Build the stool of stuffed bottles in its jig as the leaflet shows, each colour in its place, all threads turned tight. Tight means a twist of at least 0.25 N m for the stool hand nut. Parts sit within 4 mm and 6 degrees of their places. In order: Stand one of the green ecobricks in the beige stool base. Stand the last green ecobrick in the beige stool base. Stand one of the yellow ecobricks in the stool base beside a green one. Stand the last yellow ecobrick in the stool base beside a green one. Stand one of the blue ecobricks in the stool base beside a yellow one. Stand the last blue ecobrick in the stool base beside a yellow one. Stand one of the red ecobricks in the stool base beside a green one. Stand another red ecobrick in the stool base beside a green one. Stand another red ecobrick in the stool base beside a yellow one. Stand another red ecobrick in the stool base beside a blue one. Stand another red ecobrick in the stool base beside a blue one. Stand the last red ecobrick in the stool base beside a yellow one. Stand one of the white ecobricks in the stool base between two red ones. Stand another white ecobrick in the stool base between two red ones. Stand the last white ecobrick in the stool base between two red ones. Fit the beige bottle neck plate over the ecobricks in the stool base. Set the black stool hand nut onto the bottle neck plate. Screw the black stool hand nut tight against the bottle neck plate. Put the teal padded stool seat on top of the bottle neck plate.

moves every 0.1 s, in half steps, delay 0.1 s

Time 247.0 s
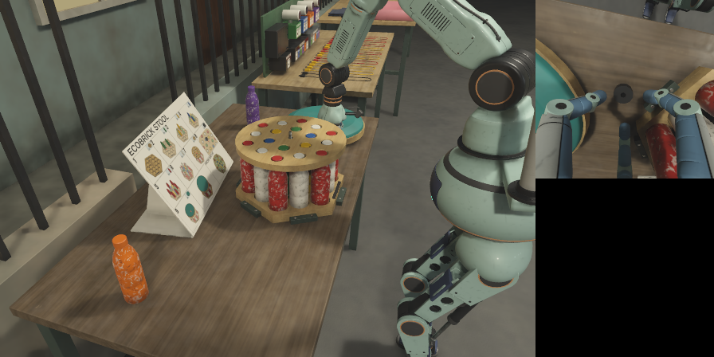C532 R546661562500600500436500423059t500462647i533519647m467519646e576525529

hold
hold
R498524504
R495546504t500504500i497498500m503498500
R495550504t500504499i495497499m505497499
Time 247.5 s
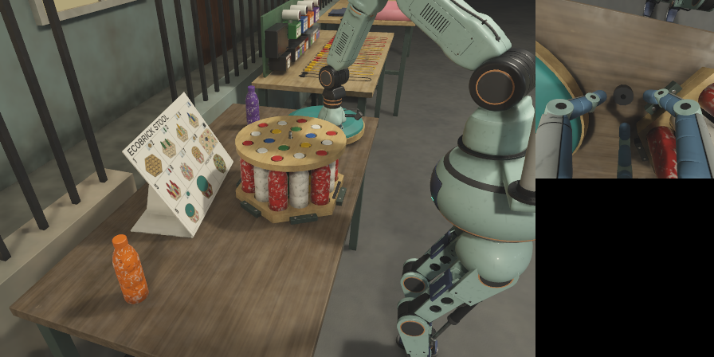C532 R546665562500600500436500423059t500462647i533519647m467519646e575526529

R496544503t500504500i496498500m504498500
R499538502t500505500i495497500m504498500
R499530502m503498500
R500518500i496498499m503498499
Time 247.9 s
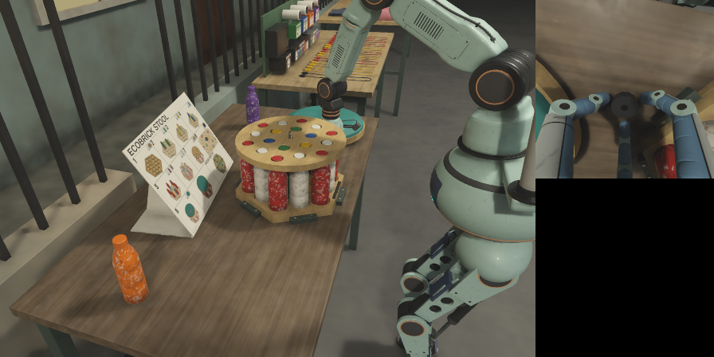C532 R545674563500600500436500423048t500468646i528516647m472516646e571534533

Rt500507498i490494497m510494497
Rt500502500i497498499m502499500
Rt500506499i493496498m506497499
Rt500500501i500500501m499501501
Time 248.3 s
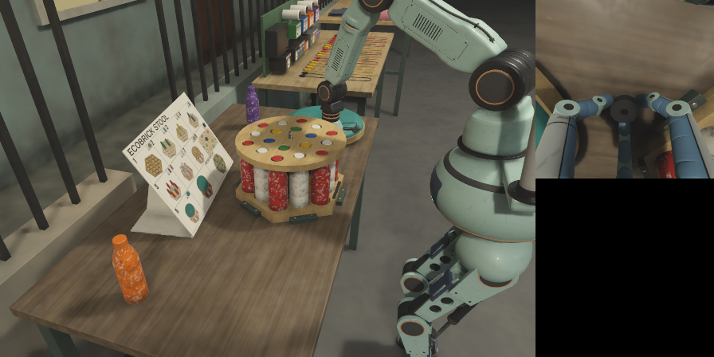C532 R545676563500600500436500423037t500472646i522513645m477513645e571536534

Rt500505498i494496498m506497498
Rt500509496i488493495m512493495
Rt500511495i486492493m514492494
Rt500511496i485491493m514492494
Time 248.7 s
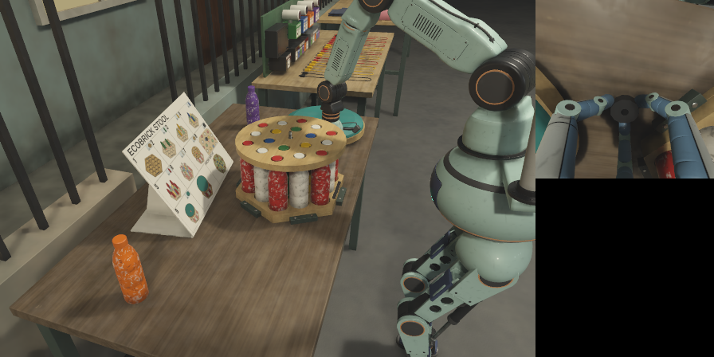C532 R545676563500600500436500423033t500475645i521512645m479512645e571536533

hold
hold
R500476500500494500500
R500448500500488500500
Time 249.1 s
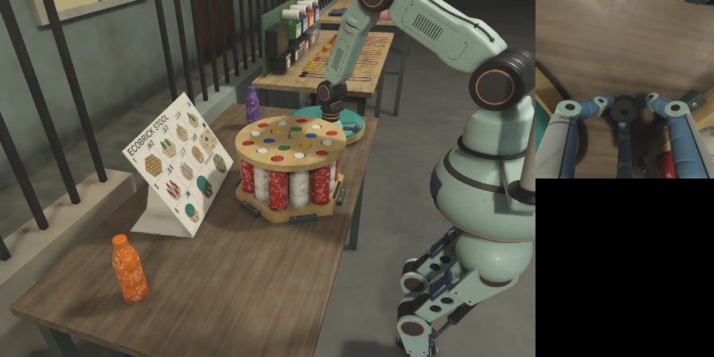C532 R545675563500600500437500422033t500475645i520512645m479512645e571536533

R500422500500484500500
R500406500500480500500
R500396500499478497500
R500394500499476497500
